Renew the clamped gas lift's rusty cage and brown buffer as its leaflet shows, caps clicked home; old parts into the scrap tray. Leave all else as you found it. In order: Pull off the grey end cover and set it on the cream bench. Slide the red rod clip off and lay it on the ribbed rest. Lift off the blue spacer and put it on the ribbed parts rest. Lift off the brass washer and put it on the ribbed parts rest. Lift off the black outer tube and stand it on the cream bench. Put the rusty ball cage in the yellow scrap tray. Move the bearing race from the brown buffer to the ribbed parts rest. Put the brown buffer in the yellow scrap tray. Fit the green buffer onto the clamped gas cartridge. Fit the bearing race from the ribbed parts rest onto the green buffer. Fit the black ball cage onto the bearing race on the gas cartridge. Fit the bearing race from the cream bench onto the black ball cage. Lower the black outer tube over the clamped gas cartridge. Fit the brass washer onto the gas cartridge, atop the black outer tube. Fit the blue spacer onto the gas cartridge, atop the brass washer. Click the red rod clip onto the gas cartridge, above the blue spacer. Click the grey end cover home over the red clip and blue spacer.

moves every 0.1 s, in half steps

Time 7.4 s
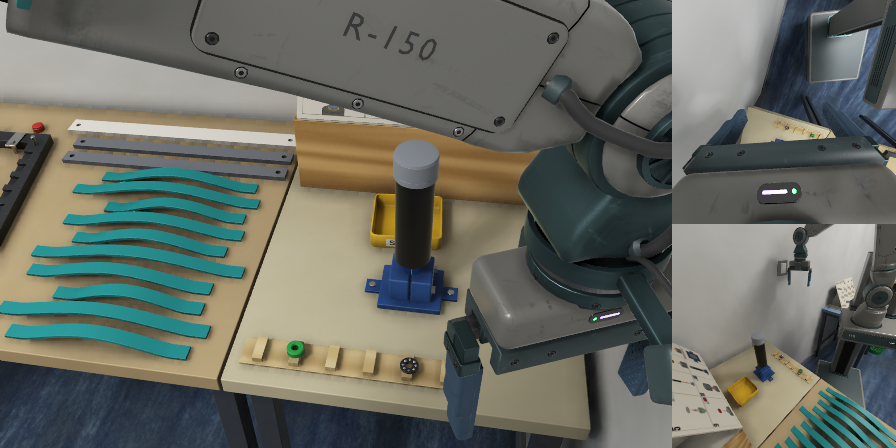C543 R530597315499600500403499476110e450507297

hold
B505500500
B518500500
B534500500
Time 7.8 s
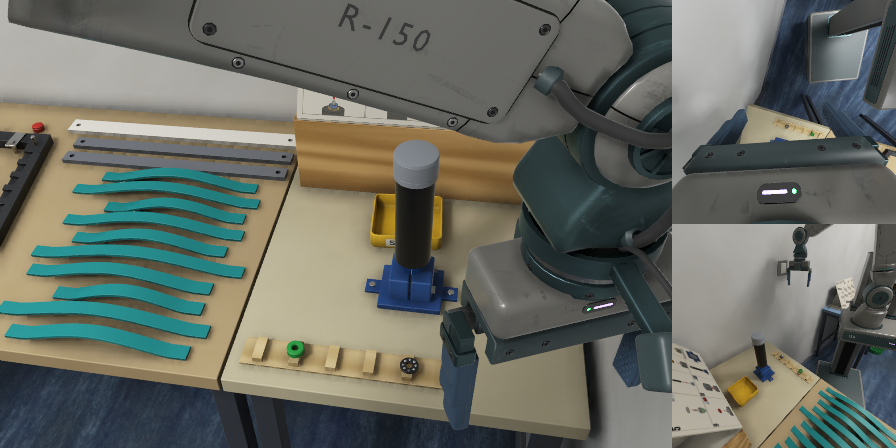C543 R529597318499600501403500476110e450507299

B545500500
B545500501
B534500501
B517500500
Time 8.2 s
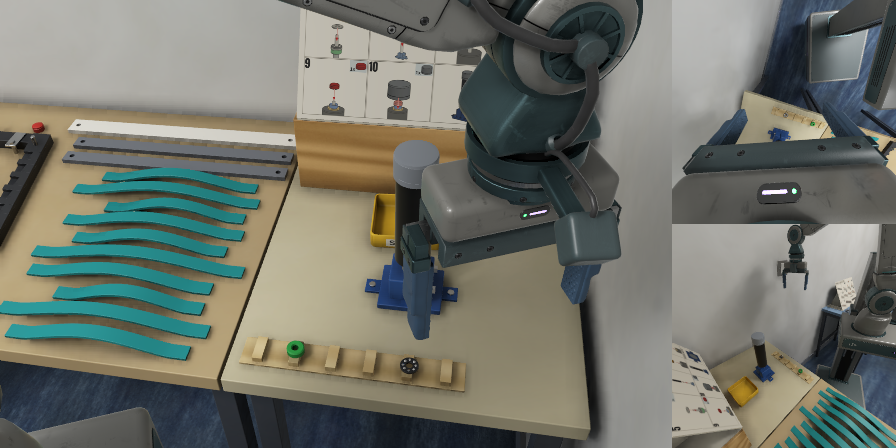C543 R525597336500600500403499476110e445507316

hold
hold
hold
hold
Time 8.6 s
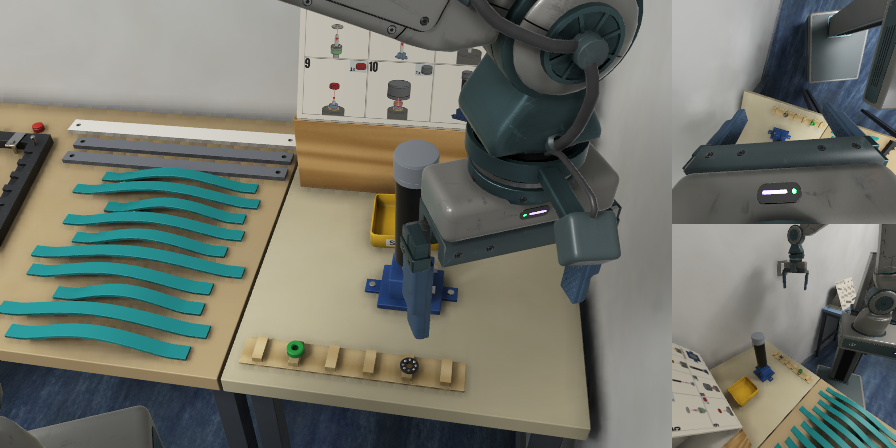C543 R525597335499600500403499476110e445507317

hold
hold
R497500523500504500500
R495500549500508500494
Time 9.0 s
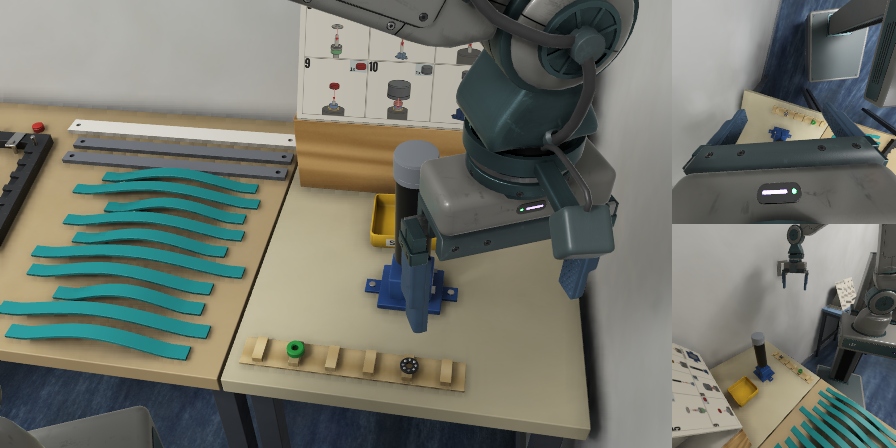C543 R525597338499600500403499478108e445507317

R491500583500512500500
R489500607500514500496
R489500619500516500500
R487500620500516500495
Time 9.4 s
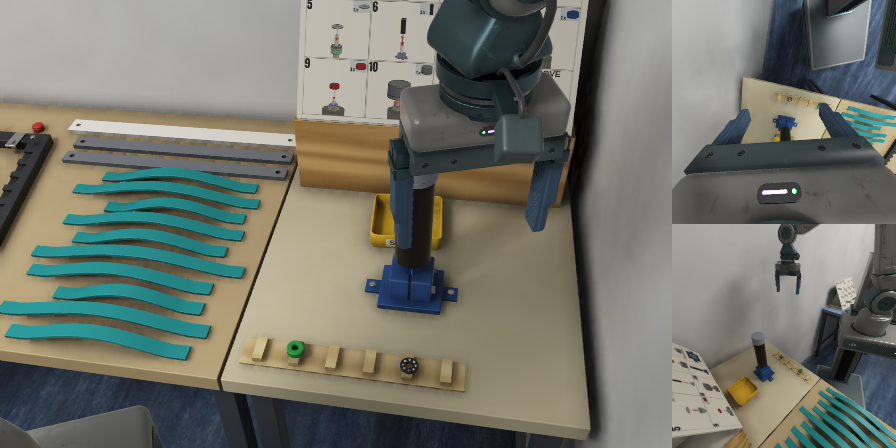C543 R523597359499600500401499488095e448509322

R486500619501516499500
R486502619501518499494
R487506620501518499500
R489510619500516500495
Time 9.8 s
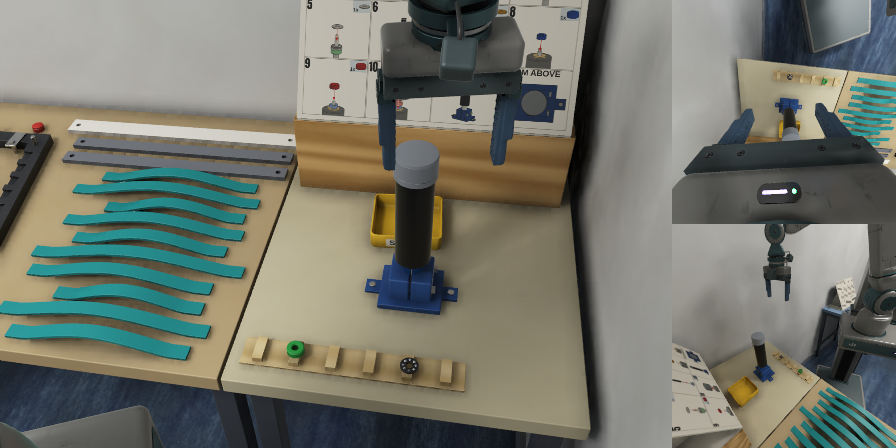C543 R520598383500600500400500500084e453512331

R487514617500516500500
R488520614501518501500
R488532611503518500500
R491544600501516499500e531538559
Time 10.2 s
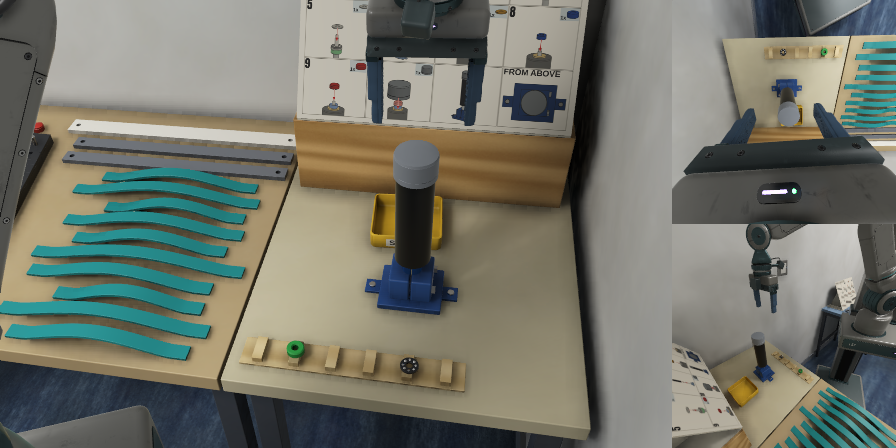C543 R518603406500600500401500513084e459518344

R491548569501512499500
R496544537501508499500
R500526511
R500510503500502500500
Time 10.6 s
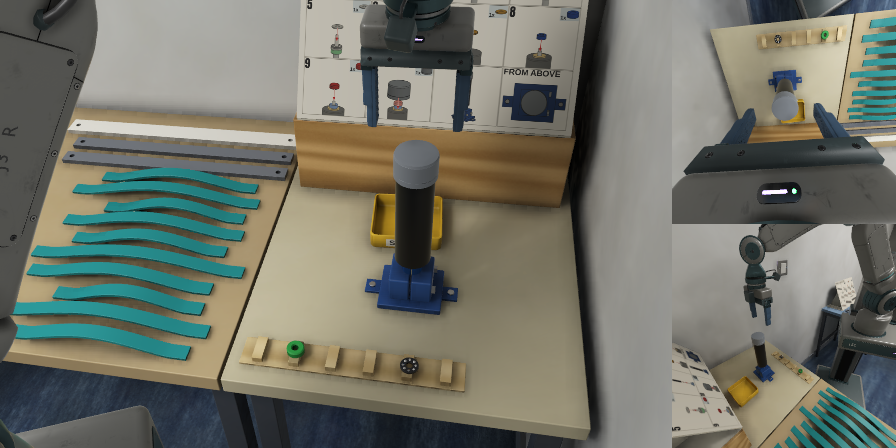C543 R517611414500600500402500518084e463523351

hold
hold
R503520509500500500496
R502544520501500501490
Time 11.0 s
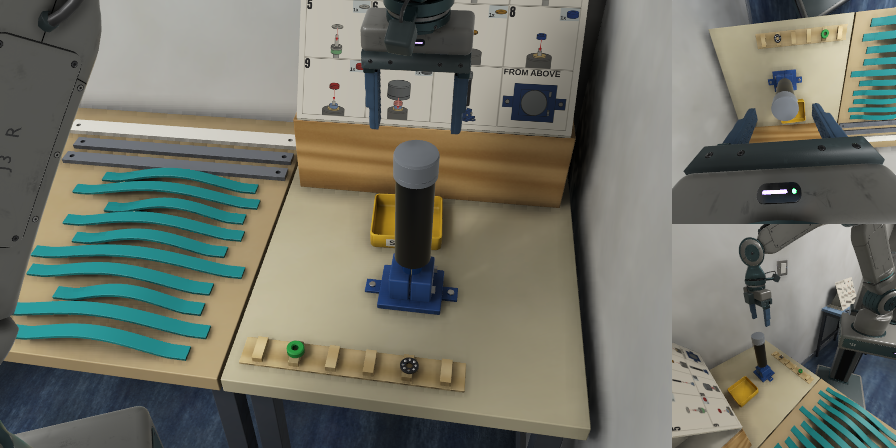C543 R517613415500600500402500518074e463523351

R505572531
R506584533501498499497
R505576523
R501556510
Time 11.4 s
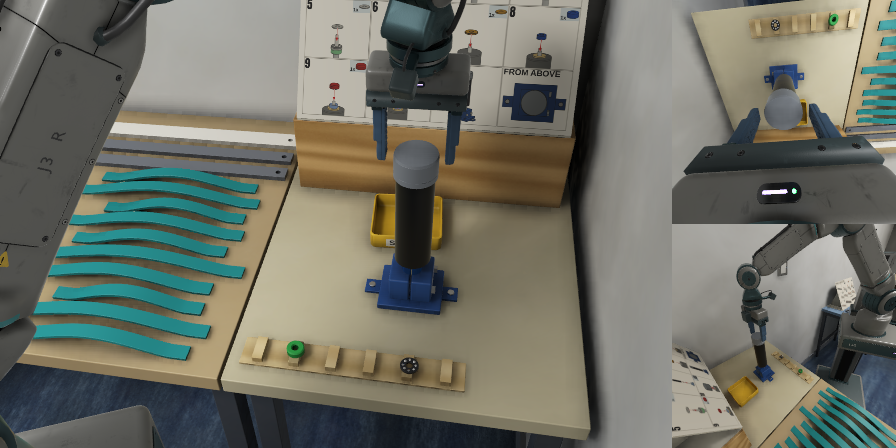C543 R518628420500600500402500517071e468530358

R500528500
R499510499
hold
hold
R500498500500500500460
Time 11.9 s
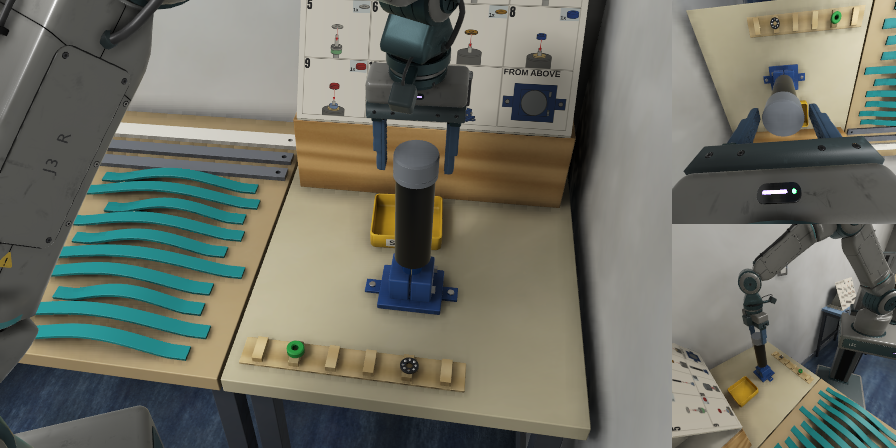C543 R518631420500600501402500517071e469531359

R500498500500500500460
R500500500500500500460
R500500500500500500490
R500496500500500500490
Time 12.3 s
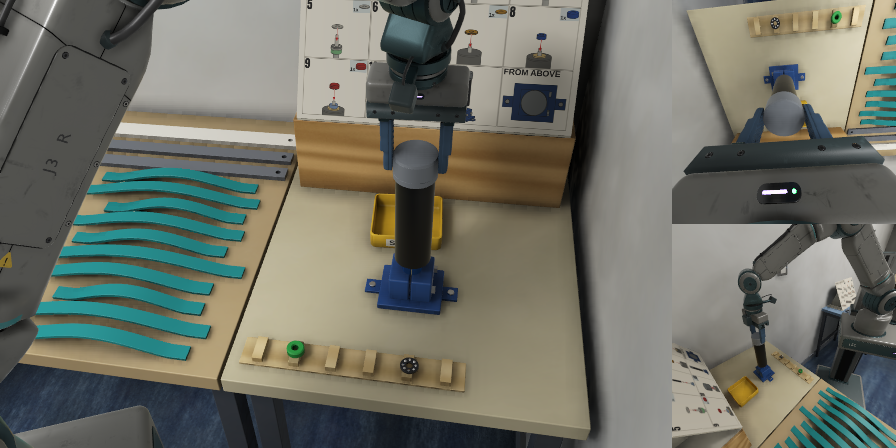C543 R518631420500600500402500517055e469531359

R500482500500500500490
R500464500
R500450500
R493444498
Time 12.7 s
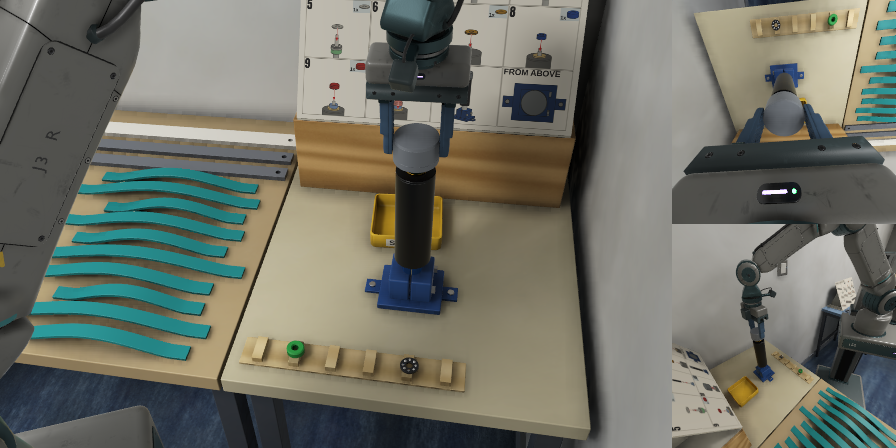C543 R518623420500600501402500517055e467529358

R466456496
R434476494
R410510492
R404542492
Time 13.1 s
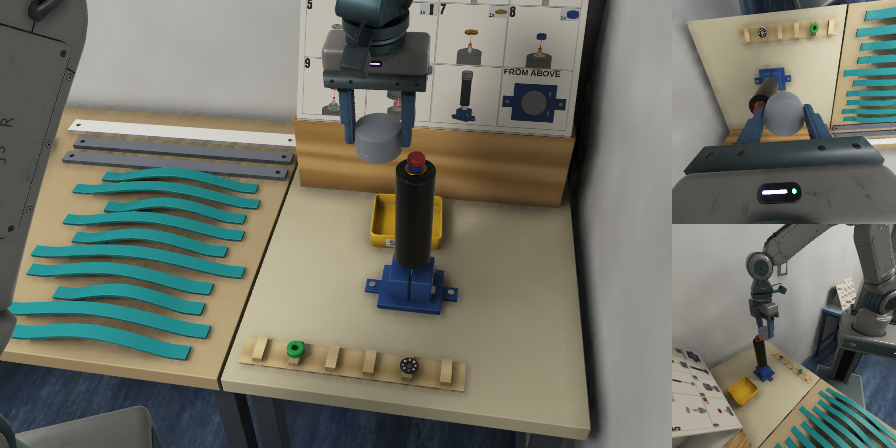C543 R504621419501600501402501517055e460523354

R415574492500500503500
R432594493
R452608493
R465614498
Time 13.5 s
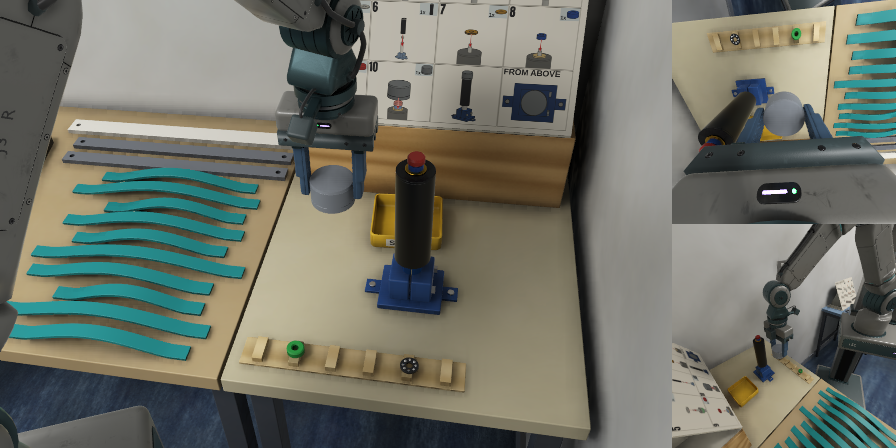C543 R491641417500600500402500517055e457524358

R475616499
R480616500
R487618498
R490618498
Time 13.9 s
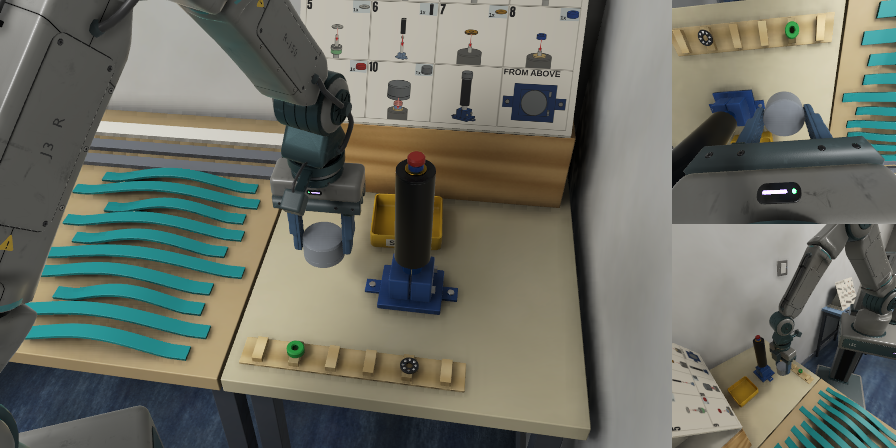C543 R488665417499600500402499517055e462534369

R494614500
R497604500
R499580499
R500552500
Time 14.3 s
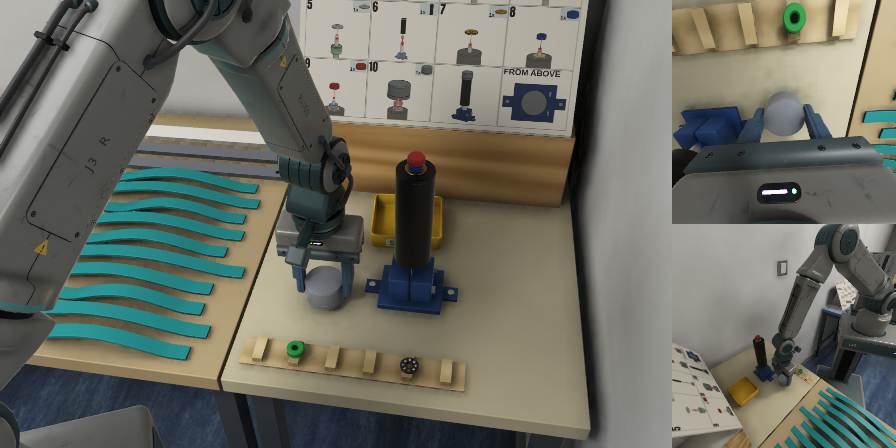C543 R487684417499600500402499517055e467548378

R500524500
hold
hold
R500506500500500500515
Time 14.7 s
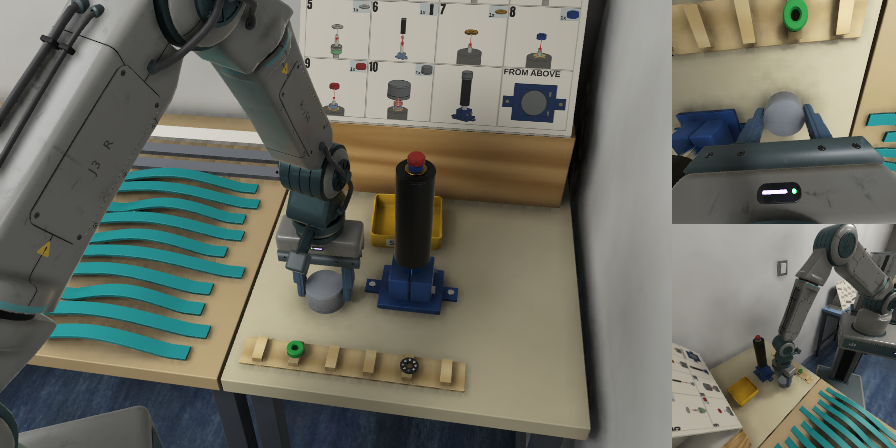C543 R487685417500600500402500517057e467550379

hold
R500502500
hold
R500492500
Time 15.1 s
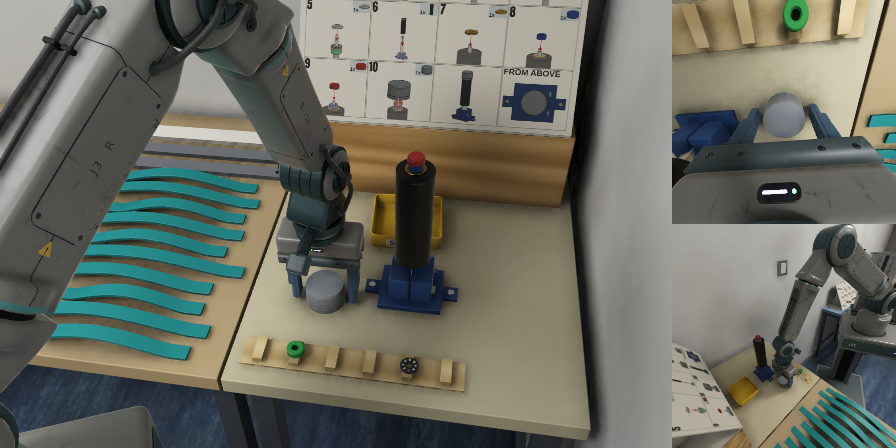C543 R487686417500600500402500517070e467550379

R500470500
R500440500e491456473
R500412500e484440460
R503398500e480434453
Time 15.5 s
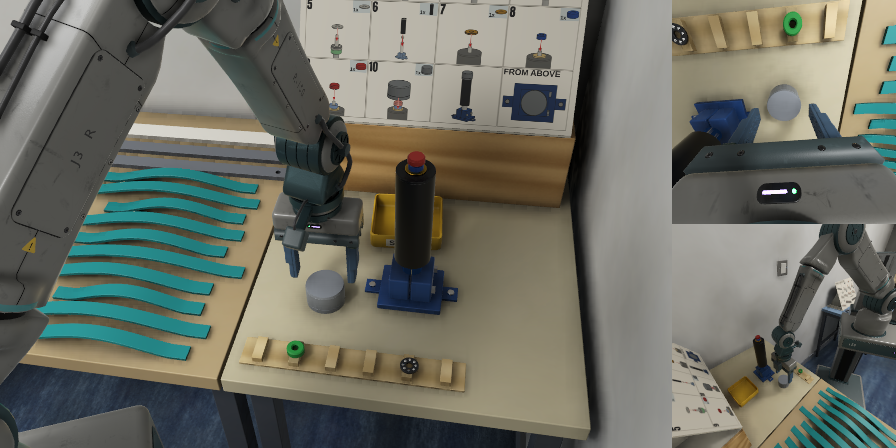C543 R487673417500600501402500517070e465543375

R503392500e476434449
R506390500
R508392500
R516392502
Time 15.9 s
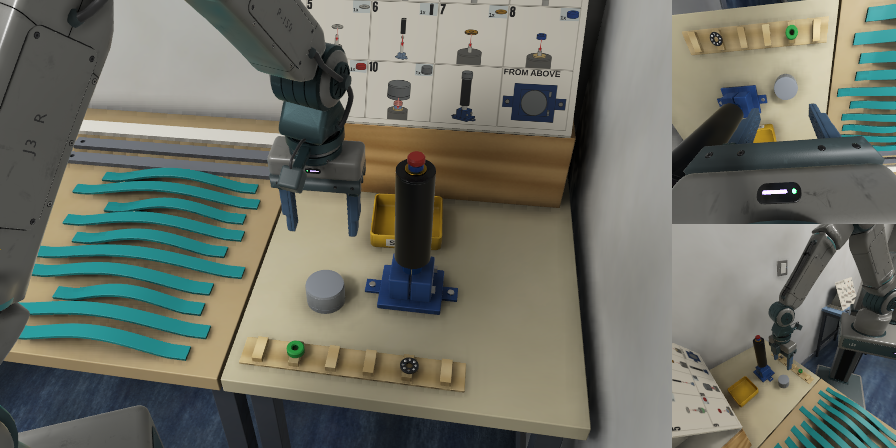C543 R489651417500600501402500517070e460530364

R521392502
R530394502500500500487
R542404504
R561416506500500500481
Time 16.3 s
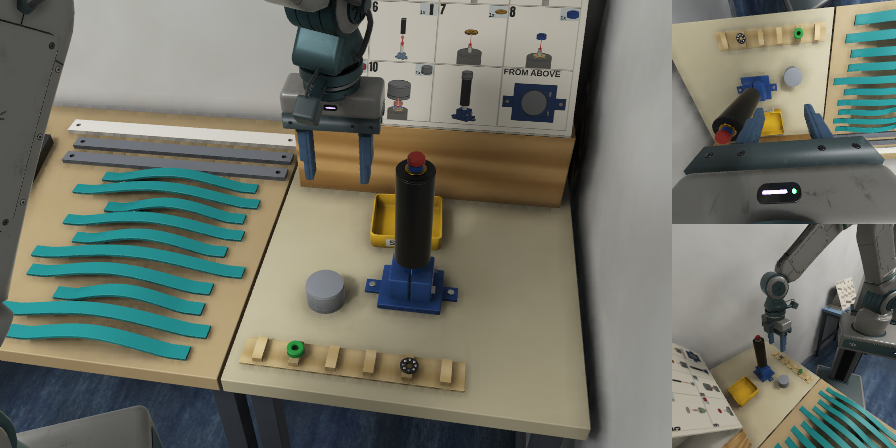C543 R496630418500600501402500517044e457523356

R582444507
R596472508499500499494
R595496509
R579508507
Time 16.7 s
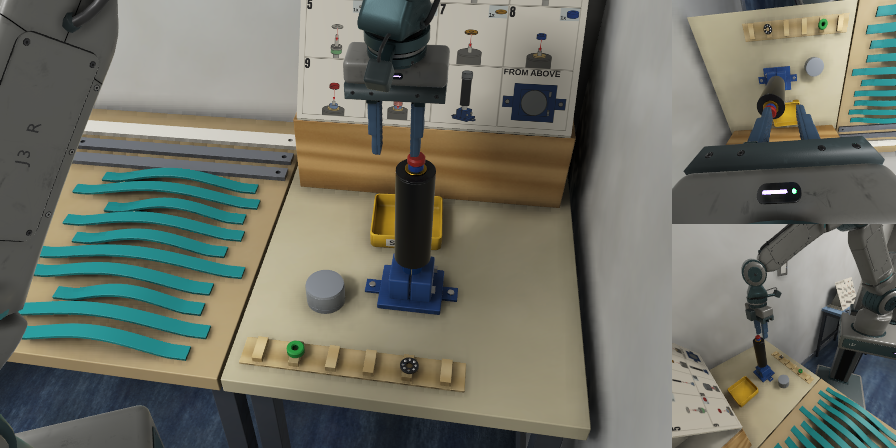C543 R514624420500600500401500517034e464526356

R548522504
R518530502500500500500
R501522501
hold
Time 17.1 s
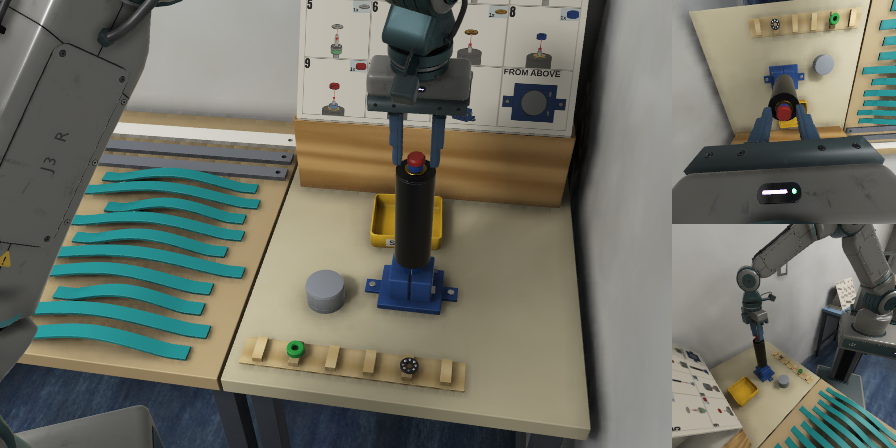C543 R518629420500600500401500517034e468531359

hold
hold
hold
R500500500500500500466
hold
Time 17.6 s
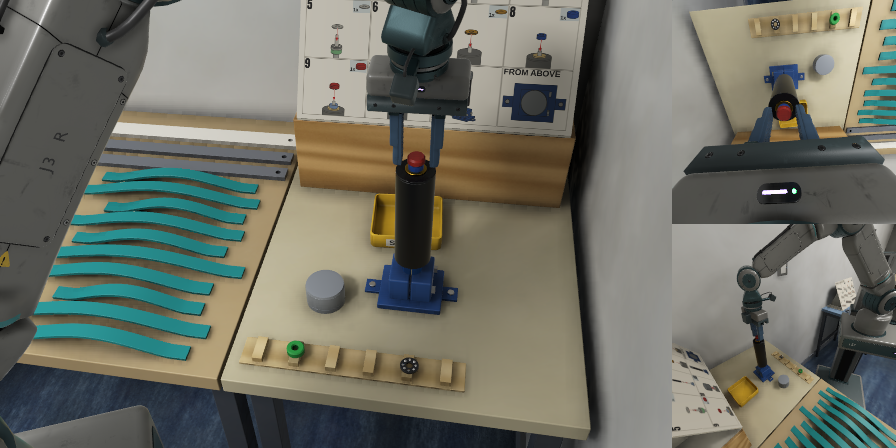C543 R518629420500600500401500517021e468531359

hold
hold
R500494500
R500480500
R490474484
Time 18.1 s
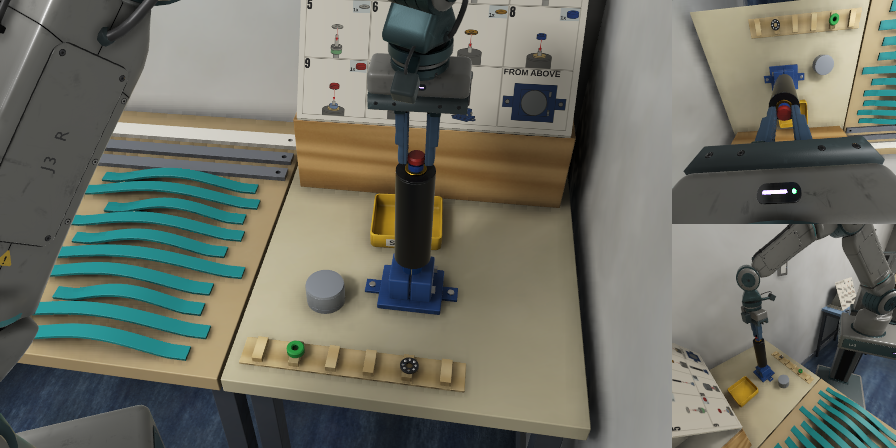C543 R518627420500600500401500517021e468531359

R477478458
R465506431
R458528416
R457548411
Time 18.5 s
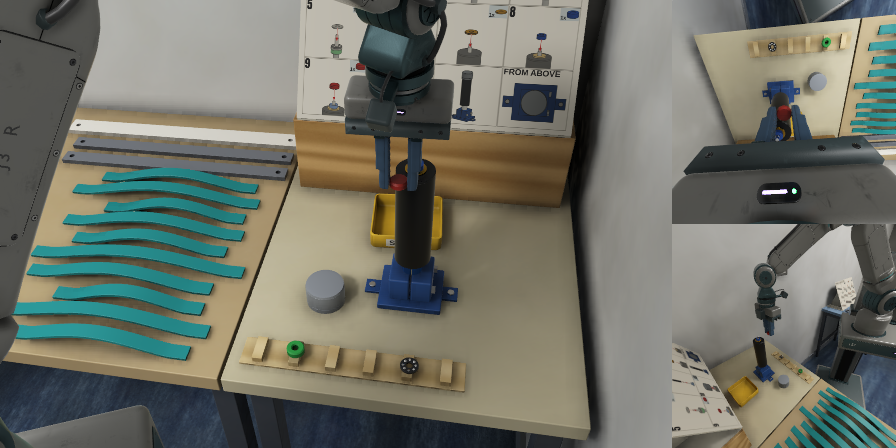C543 R511629406500600501401500517021e463523351

R459566420
R466582433
R473594446
R478602457
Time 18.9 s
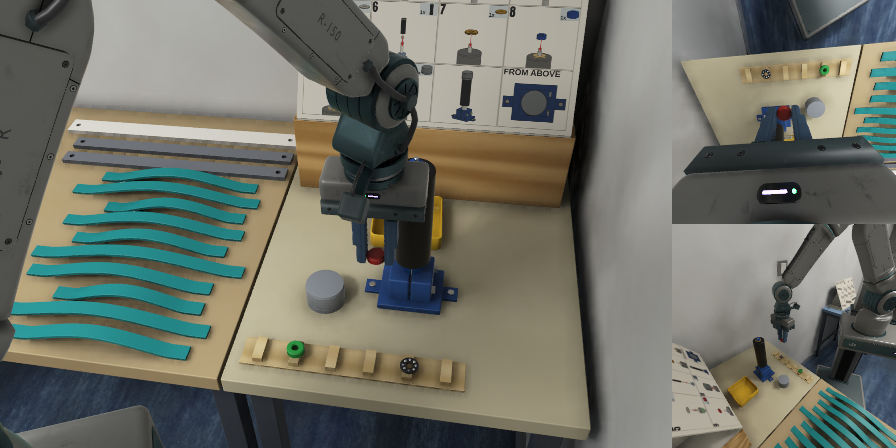C543 R504646393500600500401500517021e463522348

R482608467
R488610476
R492612483
R493608490
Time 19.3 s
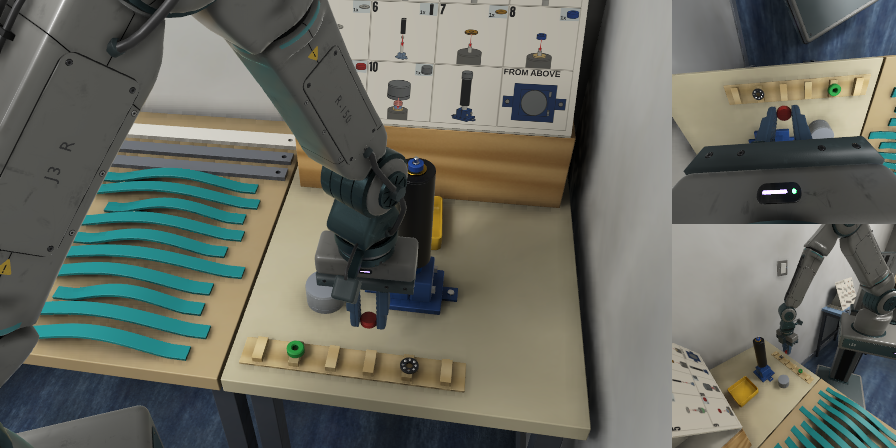C543 R502669388500600500402500517021e472531356

R494604494
R497586497
R499562499
R500534500
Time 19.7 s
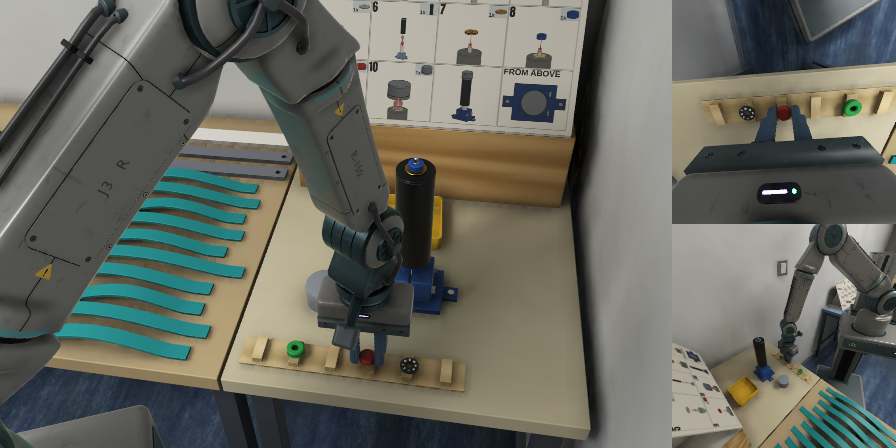C543 R501685387500600500402500517021e479543364

hold
hold
R501504499500500500513
hold
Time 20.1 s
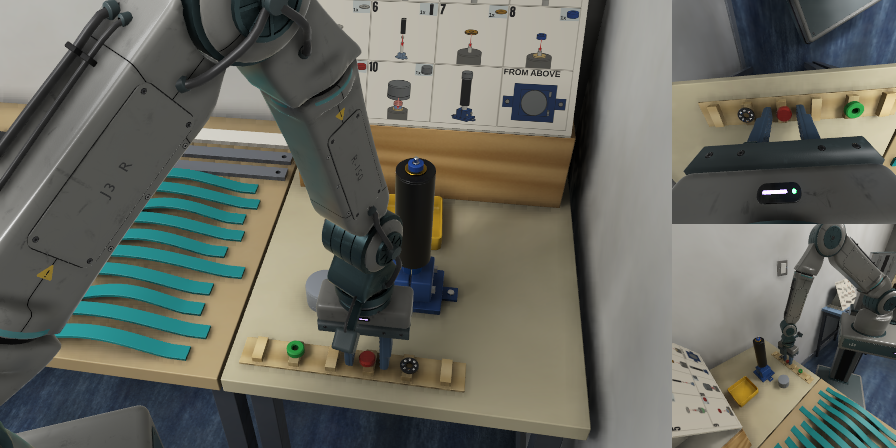C543 R501686387500600500402500517034e480544364

hold
hold
R499496501
R500484500
R500466500
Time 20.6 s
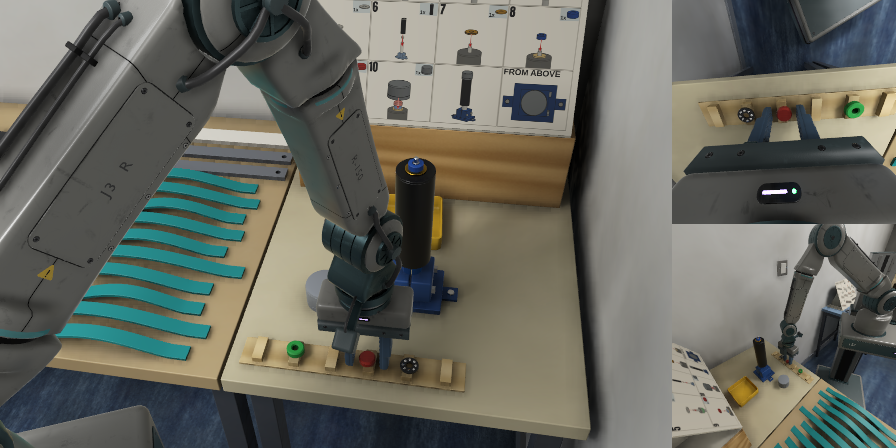C543 R501685387500600500402500517034e479544364

R501434501
R501408504
R504392507
R505388511
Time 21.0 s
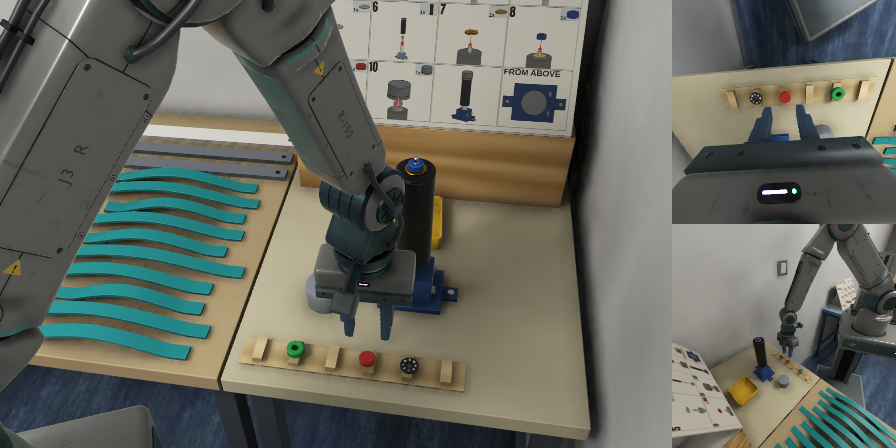C543 R502668388500600500402500517034e472532357

R509388519
R511388526e461454457
R516392534
R525398543
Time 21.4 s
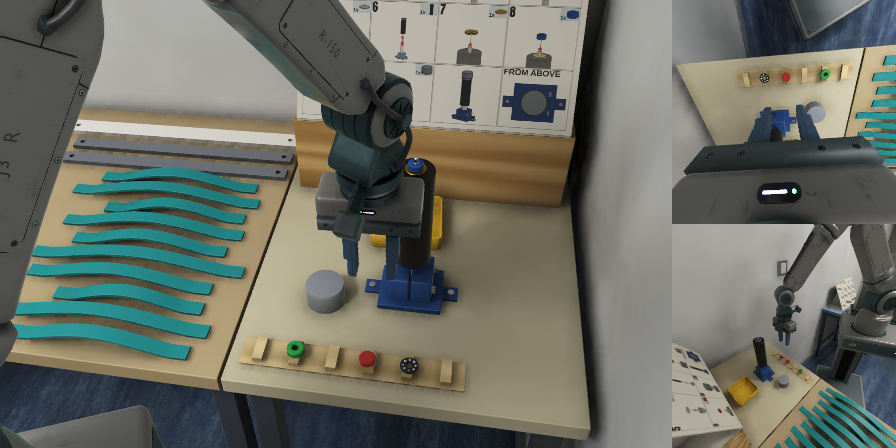C543 R504645393500600501402500517034e464522348

R530410557
R535420572500502500497
R542438584
R546458589
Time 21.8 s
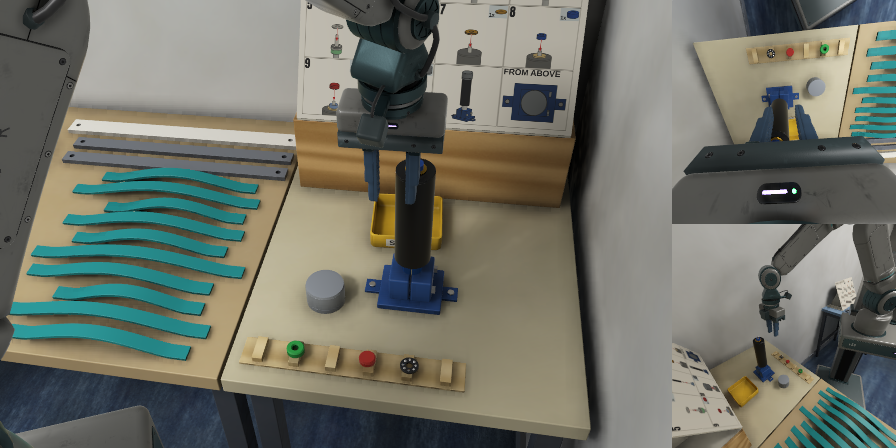C543 R511628407500600500402500518031e463522350

R542482582
R534502564
R519522537
R507534513
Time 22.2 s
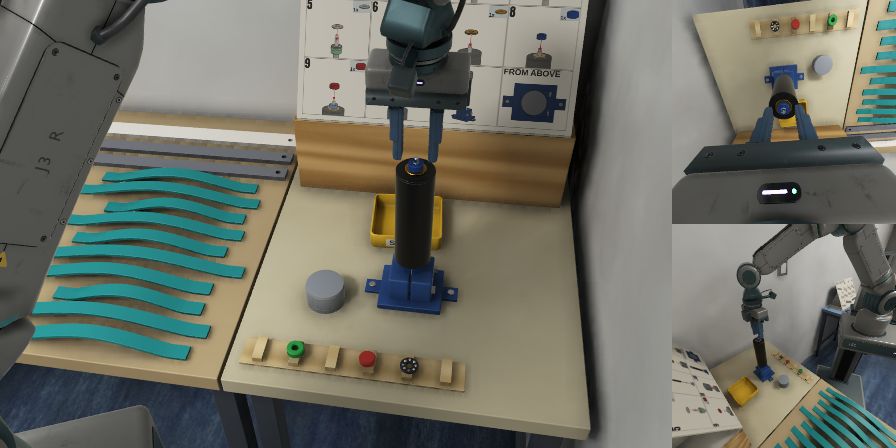C543 R518627420500600500402500518031e468530358

R500526500
hold
hold
hold
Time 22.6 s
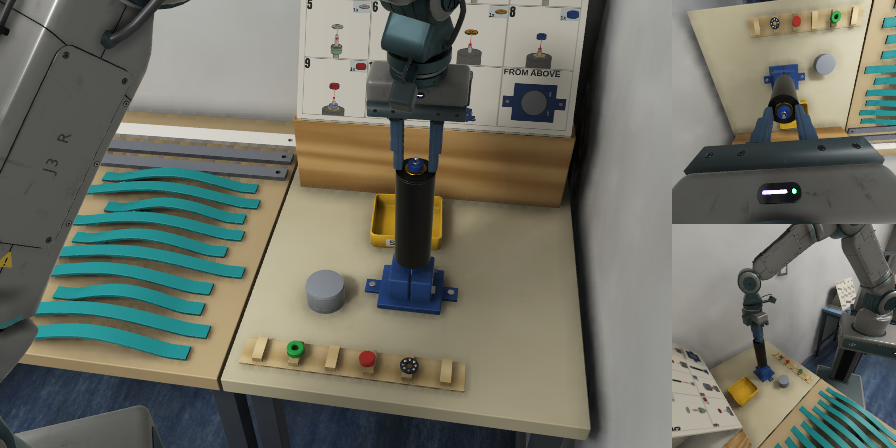C543 R518631420500600500402500518031e469531359

R500500500500500500469
hold
hold
hold
R500488500
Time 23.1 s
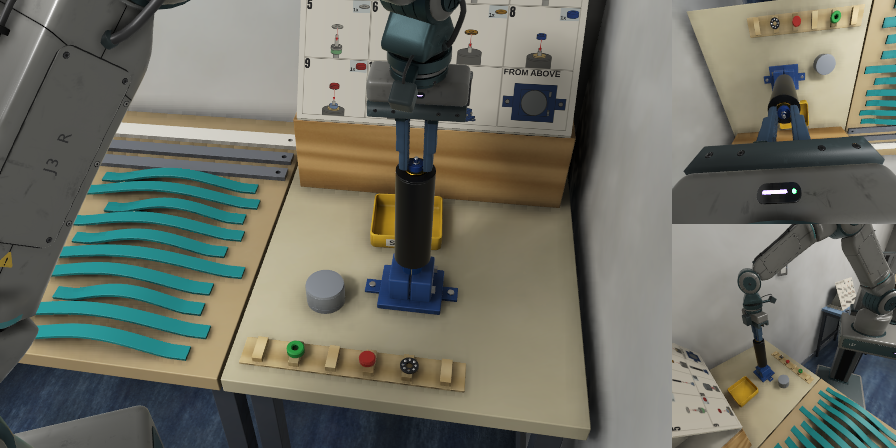C543 R518631420500600500402500518018e469531359

R500466500
R503460483
R508476454
R516504424
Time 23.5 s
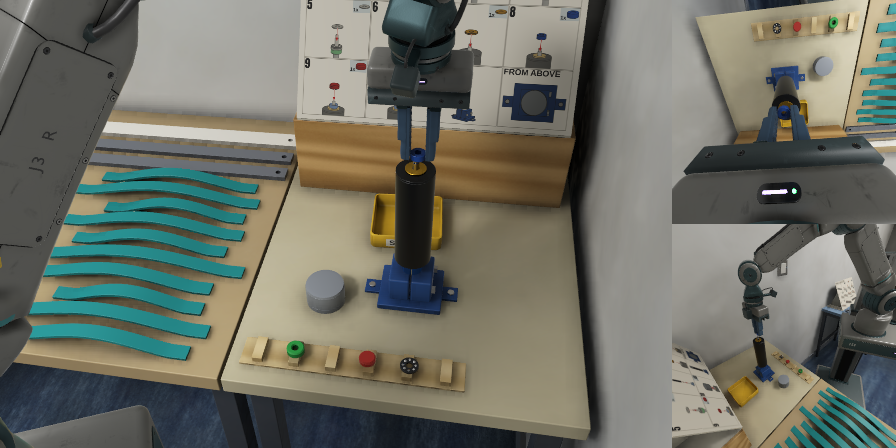C543 R519625416500600500402500518018e467528356

R522526407
R521548403
R519564410
R517580423
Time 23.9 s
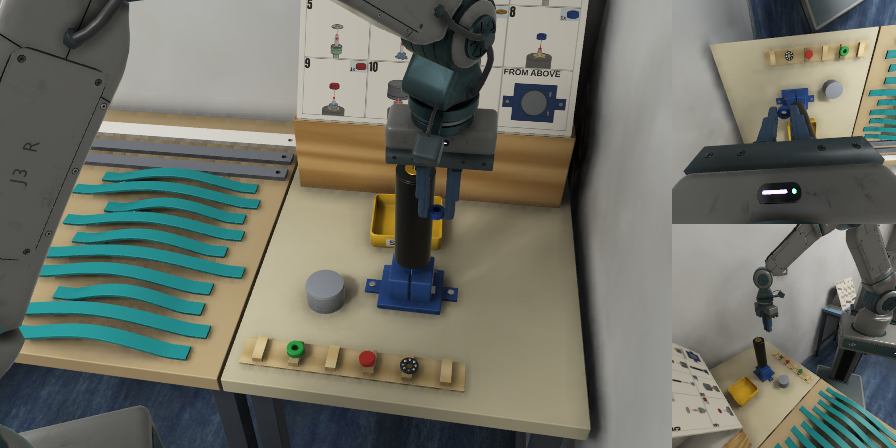C543 R523633398500600501402500518018e469525348

R514592437499500501500
R511602448
R509606461
R506610472
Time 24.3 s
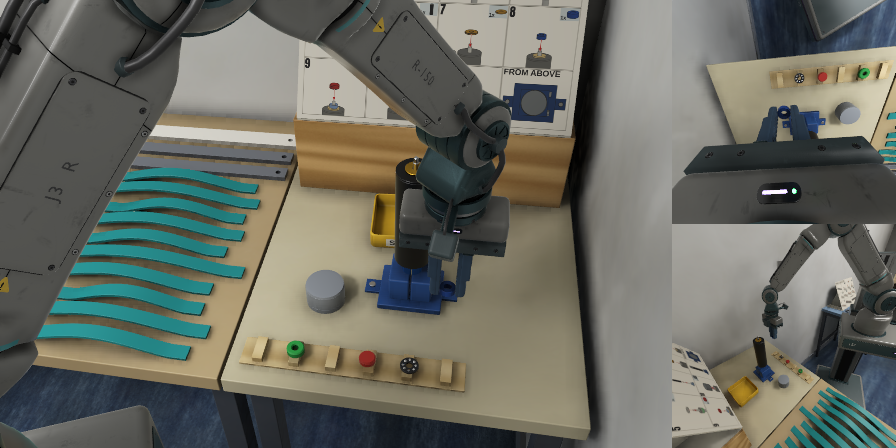C543 R526654386499600500402499518018e478531349

R503612480
R502610487
R502606493
R502588496
